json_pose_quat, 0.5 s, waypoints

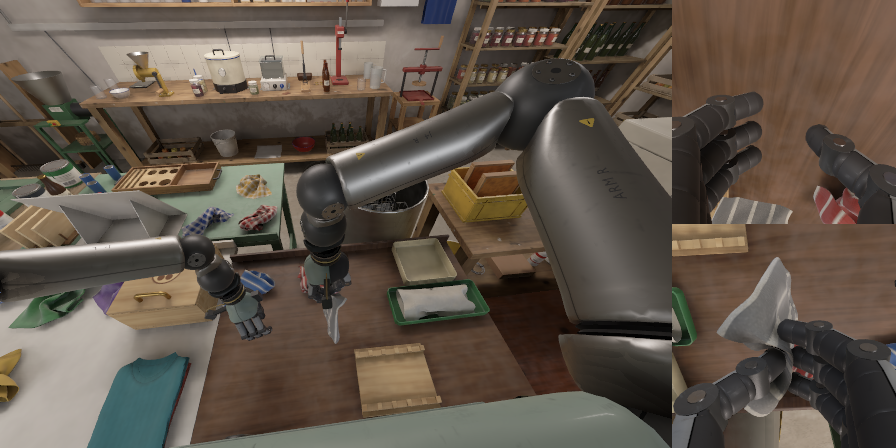R 392 -19 272, 0 -2 -100, -1 100 -2, 1, tips 0 -8 142, 23 5 144, 0 11 147, -23 7 145. L 402 187 91, -14 -22 -96, 98 12 -17, 32, tips 0 26 145, 23 -24 147, 0 -24 146, -23 -24 147. Base. Camera 135 -7 775, 68 -8 -73, -11 -99 0
{"right": {"position": [0.392, -0.019, 0.272], "rotation": [0.000, -0.004, 1.000, -0.008], "gripper": 0.001, "thumb": [0.000, -0.008, 0.142], "index": [0.023, 0.005, 0.144], "middle": [0.000, 0.011, 0.147], "ring": [-0.023, 0.007, 0.145]}, "left": {"position": [0.402, 0.187, 0.091], "rotation": [0.019, 0.650, 0.748, -0.134], "gripper": 0.032, "thumb": [0.000, 0.026, 0.145], "index": [0.023, -0.024, 0.147], "middle": [0.000, -0.024, 0.146], "ring": [-0.023, -0.024, 0.147]}, "base": [0.000, 0.000, 0.000]}

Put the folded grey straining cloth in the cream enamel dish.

{"right": {"position": [0.515, -0.171, 0.282], "rotation": [-0.001, 0.001, 1.000, -0.007], "gripper": 0.000, "thumb": [0.000, -0.003, 0.140], "middle": [0.000, 0.005, 0.145]}, "left": {"position": [0.448, 0.203, 0.135], "rotation": [0.002, 0.701, 0.713, -0.019], "index": [0.023, -0.024, 0.146]}}
